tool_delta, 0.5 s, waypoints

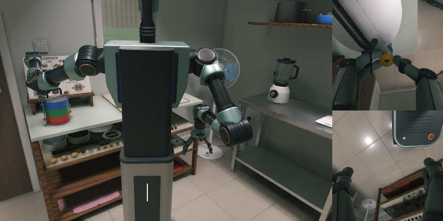R 190 671 1064, 0 100 0, -100 0 -6, 126, tips 0 -75 146, 12 74 147, -12 74 147. L -746 469 1311, 0 100 0, 33 0 -94, 18, tips 0 18 145, 12 -17 146, -12 -17 146. Base. Camera 1465, 1 38 93, 100 -3 0

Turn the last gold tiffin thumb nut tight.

R500500500i500500500m500500500 L500499500500500496505t500502500i500497500m500497500 B500500500
